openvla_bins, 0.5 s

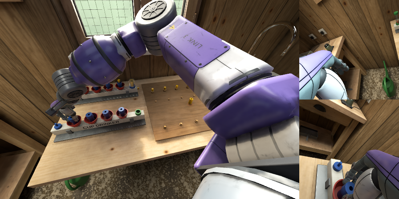R -336 83 459, 0 72 69, -95 -22 22, 17, tips 12 30 124, 24 61 125, 5 64 126, -11 43 56. L -477 171 17, 0 72 69, 69 50 -52, 96, tips 15 12 123, 21 -106 124, 4 -106 125, -13 -107 122. Base. Head -44 44. Camera 475, 0 -72 -69

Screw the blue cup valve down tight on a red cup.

128 128 128 129 156 156 3 130 129 128 128 128 128 128 128 128 128 128 128 128 128 128 128 128 128 255 128 128 128 128 128 128 128 128 128 128 128 128 128 128 128 128 128
